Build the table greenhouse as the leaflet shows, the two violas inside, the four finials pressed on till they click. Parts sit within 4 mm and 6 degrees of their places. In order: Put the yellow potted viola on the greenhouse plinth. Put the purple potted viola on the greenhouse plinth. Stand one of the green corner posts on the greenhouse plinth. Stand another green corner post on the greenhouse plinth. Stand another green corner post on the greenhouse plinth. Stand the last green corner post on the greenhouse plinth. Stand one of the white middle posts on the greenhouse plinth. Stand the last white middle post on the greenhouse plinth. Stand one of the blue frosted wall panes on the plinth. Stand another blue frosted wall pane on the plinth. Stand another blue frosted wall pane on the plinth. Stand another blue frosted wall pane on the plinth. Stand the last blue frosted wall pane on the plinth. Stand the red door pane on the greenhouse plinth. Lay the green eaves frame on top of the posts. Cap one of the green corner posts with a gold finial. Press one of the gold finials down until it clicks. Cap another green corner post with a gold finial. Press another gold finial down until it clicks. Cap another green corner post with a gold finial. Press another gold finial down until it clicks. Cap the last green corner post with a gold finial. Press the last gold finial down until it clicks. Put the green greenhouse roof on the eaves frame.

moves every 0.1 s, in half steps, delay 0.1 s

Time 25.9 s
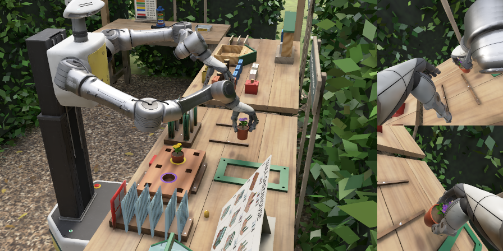C529 R554699609501600499596499528048t513516634i526581636m506581635r489575631e457653549 L529664640500600500401500515104t509510633i525388635m507387635r489387631e487624732

R483502508t500513498
R493500504t500512499
Rt500512499
Rt500512499
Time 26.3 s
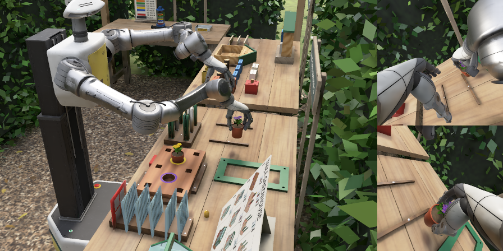C529 R551699610500600500596500529048t513516634i526581636m506581635r489575631e456654548 L530664640500600500401500515104t509510633i525388635m507387635r489387631e487624732

Rt500513498
Rt500513498 B498496500
Rt500513498 B493488500
Rt500512498 B487478500
Rt500512499 B481469500
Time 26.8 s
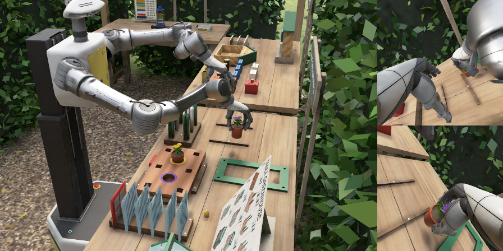C529 R550699608499600499596501529048t513517634i526581636m506581635r489575631e453653545 L528665638500600500401500515104t509510633i525388635m507387635r489387631e484624728

Rt500512499 B476461500
Rt500512499 B471454500
Rt500513498 B468448500
Rt500513498 B465443500
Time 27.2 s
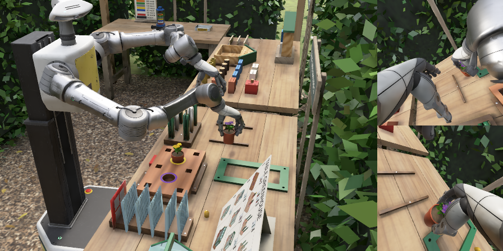C529 R538699595500600500596500529048t513516634i526581636m506581635r489575631e443653533 L517664625500600500401500515104t509510633i525388635m507387635r489387631e474623717

Rt500513498 B463440500
Rt500512499i498492499 B462439500
Rt500512499 B463439500
Rt500512499 B464440500
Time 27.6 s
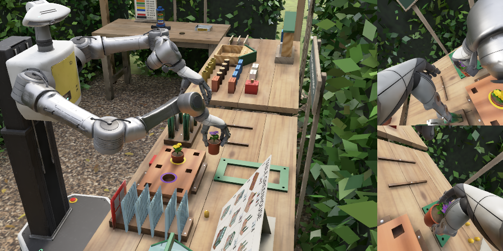C529 R520699574500600500596500529048t513517634i525581636m506581635r489575631e425654512 L499664603500600500401500515104t509510633i525388635m507387635r489387631e456624696

Rt500513498 B466443500
Rt500513498 B468449500
Rt500513498 B472455499
Rt500512498 B477462499
